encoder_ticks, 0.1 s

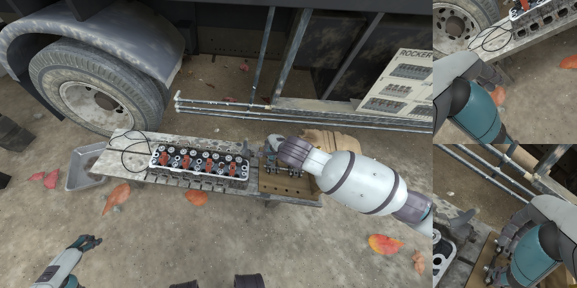R joints 51 56 -42 123 14 -75 70, 618 -284 536, 0 -1 -100, 96 -26 1, 36, tips 21 30 153, 34 86 154, 9 86 154. L joints -28 31 25 135 30 -37 10, 282 423 493, 0 0 -100, -100 0 0, 119, tips 21 13 152, 30 -130 154, 6 -130 154. Torso joints 252. Base. Head -6 55. Camera 257 -7 1188, 57 -6 -82, -10 -100 0
2626,2685,1568,3452,2205,1192,2848,36,21,30,153,34,86,154,9,86,154,1725,2398,2330,3583,2394,1625,2162,119,21,13,152,30,-130,154,6,-130,154,252,0,0,2048,1983,2677

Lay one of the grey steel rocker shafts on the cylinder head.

2601,2744,1591,3430,2235,1261,2852,31,22,34,153,33,84,154,9,84,154,1725,2398,2330,3583,2393,1624,2162,119,21,13,152,30,-130,154,6,-130,154,252,0,0,2048,1983,2677
